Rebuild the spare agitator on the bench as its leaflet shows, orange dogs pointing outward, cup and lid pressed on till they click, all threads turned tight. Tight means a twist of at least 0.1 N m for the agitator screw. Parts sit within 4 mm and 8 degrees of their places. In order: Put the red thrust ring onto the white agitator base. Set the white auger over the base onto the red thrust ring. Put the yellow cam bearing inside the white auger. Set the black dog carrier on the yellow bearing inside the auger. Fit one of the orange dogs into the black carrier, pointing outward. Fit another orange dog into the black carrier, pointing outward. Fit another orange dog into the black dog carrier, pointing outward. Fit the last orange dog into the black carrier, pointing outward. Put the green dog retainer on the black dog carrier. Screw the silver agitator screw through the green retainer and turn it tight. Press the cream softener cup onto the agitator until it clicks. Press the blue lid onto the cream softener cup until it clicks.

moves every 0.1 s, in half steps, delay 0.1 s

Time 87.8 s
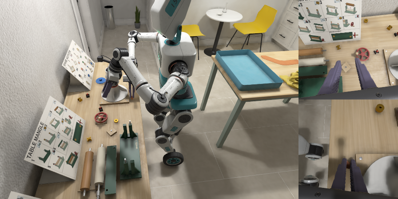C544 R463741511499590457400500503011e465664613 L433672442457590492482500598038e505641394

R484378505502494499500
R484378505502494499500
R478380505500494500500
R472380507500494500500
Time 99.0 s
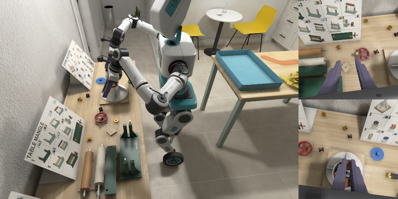C544 R419684527458591496488499599011e464630603 L433672442457590492482500598038e505641394

R500512500
R500510500
R500508500
hold
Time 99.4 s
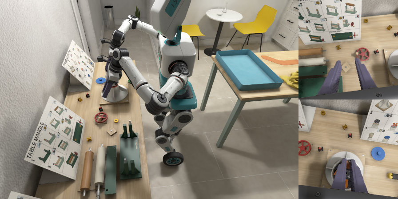C544 R419687527458591496488499599011e464632603 L433672442457590492482500598038e505641394

hold
hold
R500500500498500501510
R500500500498500501508
hold
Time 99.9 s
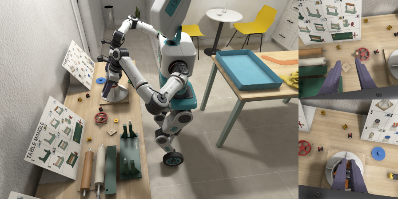C544 R419687527458591495488500599011e464632604 L433672442457590492482500598038e505641394

hold
R500490500
R500472500
R500462500
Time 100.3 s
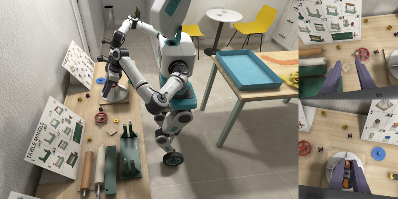C544 R419687528458591495488500599019e464632604 L433672442457590492482500598038e505641394

R500466500
R500478500
R500490500
hold
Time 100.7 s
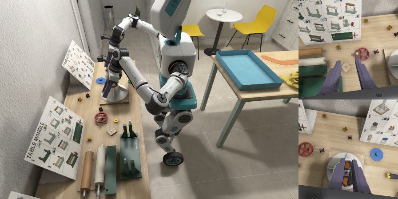C544 R419679528458591495488500599019e465629603 L433672442457590492482500598038e505641394

hold
R504496528501504502500 L511514524499506498540
R506492559500506500500 L523528551500512497540
R509490592500508500500 L537540578499520496540
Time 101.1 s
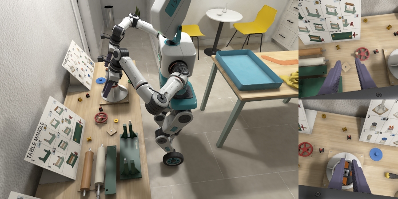C544 R420679530458590496489499599019e465629605 L434673444457590493484500599038e505642394

R511488614500510500500 L546550596499524496540
R513486622500512500500 L549556604499526496538
R514488624500512500500e558508589 L549558607501528494500e457502529
R515488621500512500500e564510584 L546558606501528494500e450502537
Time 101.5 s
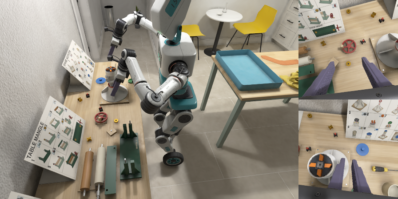C544 R422676553457590498497500600019e474631624 L443683464459591499501501600078e498643398

R513486620500512500500e565516576 L543556606502528496500e445508546
R512486618502512499500e565518566 L537554608503528498500
R512488608502510499500 L534554611502528499500
R509490582500508500500 L530556612502528499500
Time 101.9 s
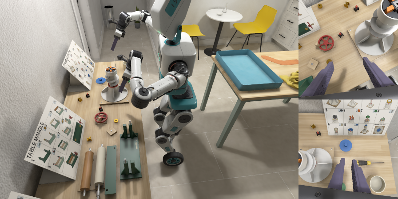C544 R425673580457590502505500600019e489634642 L452696488462592508522501598080e485644408

R505494555501506502500 L521554613502528499500
R503498526 L515552613502528499500
L512552615503528500500
L505550616504528502500e462526591
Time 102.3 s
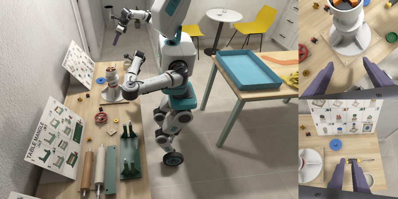C544 R426672593456590504509500600019e497637648 L458710516466593517545500589080e469652433

R499500498 L499550618504528502500
L495550616504526502500
L492548616505526503500
L492550616505528506500
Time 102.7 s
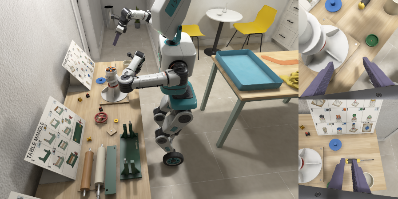C544 R426672593456590504510500600019e497637648 L459720539469592524560499580080e464657449

L491554614504526505500
L491556607504524505500
L490554597505522506500
L492548567504516505500
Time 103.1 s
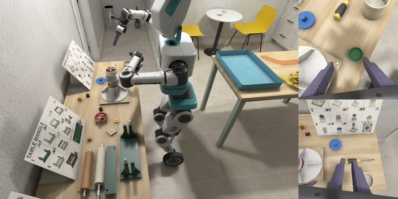C544 R426672593456590504510500600019e497637648 L458732564472591532575500566080e464665469

L493536536502508503500e507516525
L493520513e502504506
L496506501503502500500
hold
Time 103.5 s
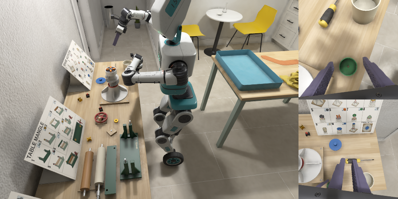C544 R426672593456590504510500600019e497637648 L457740574473589535580500560080e466669477

L497500500500500500500
hold
hold
L498514497
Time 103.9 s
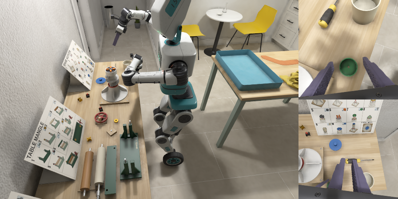C544 R426672593456590504510500600019e497637648 L456740575473589536580500560080e466669476

L498530497
L498536497
L499534498
L499528498
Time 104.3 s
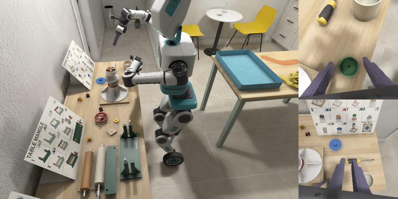C544 R426672593456590504510500600019e497637648 L456746574473589536580500560080e467672476

L500520500
L500510500
L500502500
L500500500
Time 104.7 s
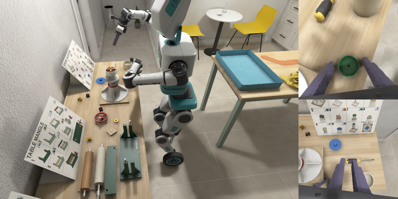C544 R426672593456590504510500600019e497637648 L456750574473589536580500560080e467674476

hold
L500500500500498500460
L500500500500498500460
L500500500500500500460
L500500500500500500460
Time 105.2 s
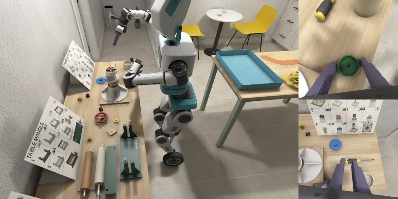C544 R426672593456590504510500600019e497637648 L456750574473589536580500560059e467674476

L500500500500500500490
L500500500500500500490
L500500500500500500490
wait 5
L498474497
L494444492500498500500
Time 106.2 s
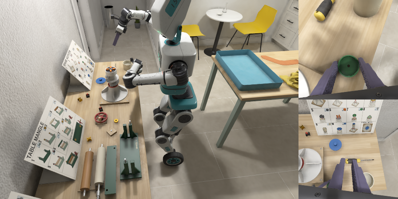C544 R426672593456590504510500600019e497637648 L456747574473589536580500560056e467673476

L488416482500494500500
L482396474500490500500
L477390467499488498500
L475390466499486498500
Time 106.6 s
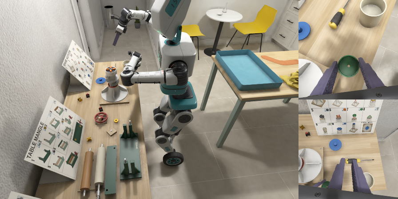C544 R426672593456590504510500600019e497637648 L453729569471589535576500565056e465665472

L474390464497486500500
L472392461497486500500
L470392460499486498500
L468394456500486500500e503436472
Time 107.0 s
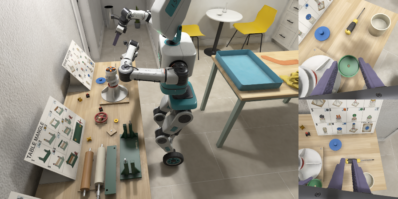C544 R426672593456590504510500600019e497637648 L447705561468590531569500572056e463652466

L465400449500484500500
L458406441500484500500
L448424429498484501500
L443446418498484501500
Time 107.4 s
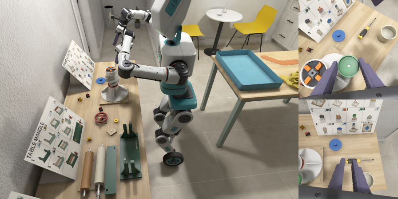C544 R426672593456590504510500600019e497637648 L437681546464590526559500581056e465638456

L439474413500484500500
R500500500 L443500418501486502500
L462522446
L484530477498496501500
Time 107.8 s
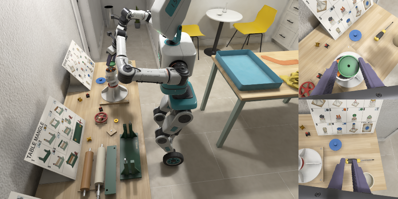C544 R426672593456590504510500600019e497637648 L425680530461589523551500586056e467639443

L496520495
L500508500
hold
hold
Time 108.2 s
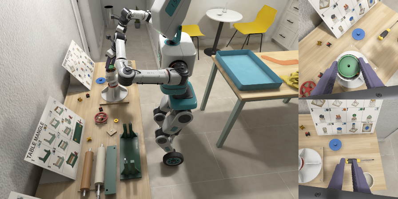C544 R426672593456590504510500600019e497637648 L425682529461589522550501587056e467641443

L500504500
L500510500502500499500
L499512498
L499510498
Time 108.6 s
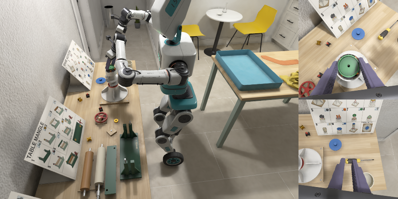C544 R426672593456590504510500600019e497637648 L425684529461589523550500587056e467641443

L500506500
hold
hold
L500500500500500500515
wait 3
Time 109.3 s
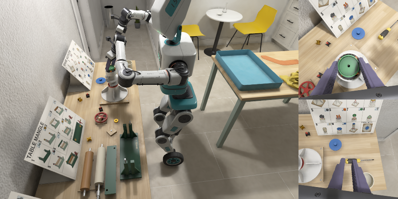C544 R426672593456590504510500600019e497637648 L425685529461589523550500587056e466642442

hold
hold
L500498500
L500480500
L500462500
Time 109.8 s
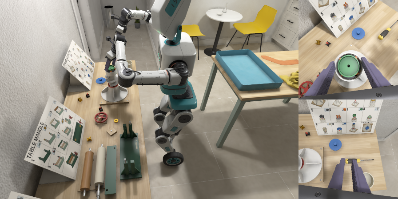C544 R426672593456590504510500600019e497637648 L425684529461589523550500587071e467641442

L500460500
L500468500
L500482500
hold
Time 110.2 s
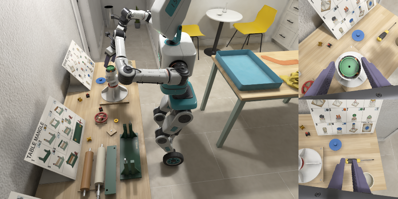C544 R426672593456590504510500600019e497637648 L425677529461589523550500587071e467638443

hold
hold
L503500472499496496465
L506502439501490492500
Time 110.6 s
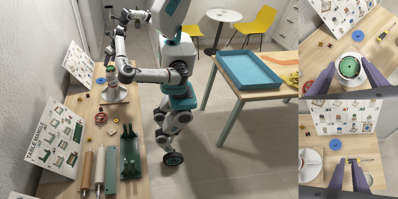C544 R426672593456590504510500600019e497637648 L425676527462590522549500587071e467638442

L506504408503484488500
L510508387500480484500
L511516379499478483500
L511524379498478481500
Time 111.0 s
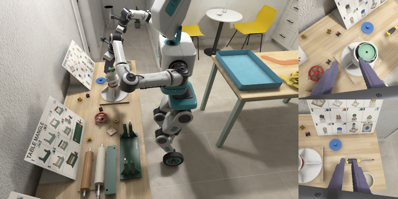C544 R426672593456590504510500600019e497637648 L427677507468593519538494592046e471640430

L511534382498476481500
L510544384499476483500
L511556389498476484500
L509564393495476484500
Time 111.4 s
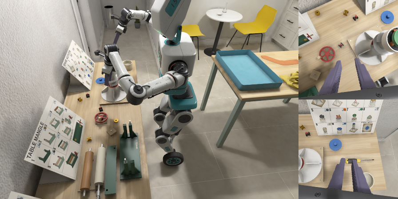C544 R426672593456590504510500600019e497637648 L429686481477596514520490598036e481645413

L509574401495476484500
L508582407496476485500
L508588414496476485500
L508590417494476487500
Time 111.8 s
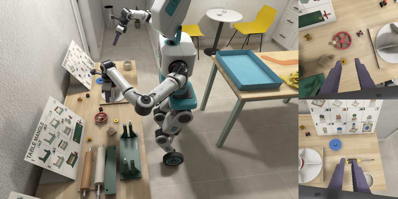C544 R426672593456590504510500600019e497637648 L431703459487599508500492600036e491653403

L506594421494478487500
L506594424494478489500e523518484
L508594430494480489500e523520487
L507586438495482491500e517524492
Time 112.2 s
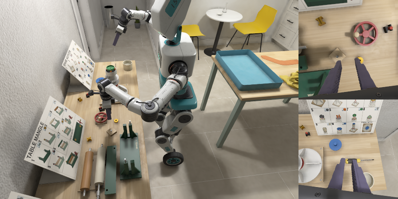C544 R426672593456590504510500600019e497637648 L433727440497600502481497598036e498660397

L505568458496488495500
L503546478496494498500
L501522492
L499506498
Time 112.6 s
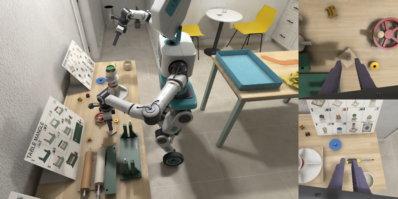C544 R426672593456590504510500600019e497637648 L434738433500600500475500597036e499663397

L498500501500500500500
hold
L500502500
L500520500
